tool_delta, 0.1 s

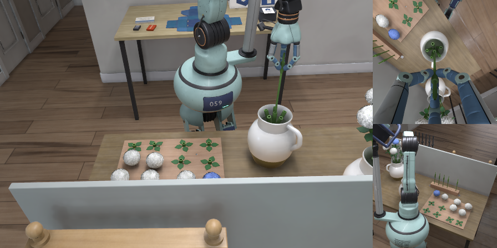R 287 510 921, 2 100 -1, 96 -2 29, 7, tips 0 -12 145, 10 6 146, -11 6 146. Base. Camera 930, -4 63 78, 100 6 0

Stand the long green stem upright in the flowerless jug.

R500500506500500500493t500515492i480489486m520488486
